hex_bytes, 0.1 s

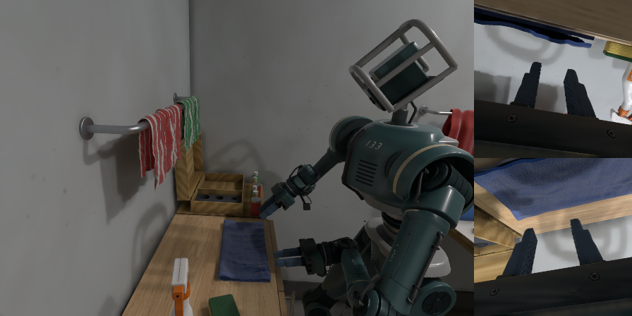R 111 479 887, -71 70 -1, 0 -1 -100, 44. L 146 537 704, -99 16 1, -1 0 -100, 30. Base. Camera 585, 1 30 95, 100 -3 0

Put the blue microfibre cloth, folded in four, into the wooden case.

7C88668567FC8C380699F800800800800800800B93800800800
